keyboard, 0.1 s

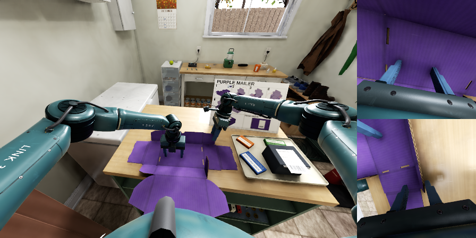R 188 472 444, -23 95 -20, 9 23 97, 40. L -25 522 362, 0 100 -1, 100 0 -9, 70. Base. Camera 537, 0 62 78, 100 0 0

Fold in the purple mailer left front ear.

-
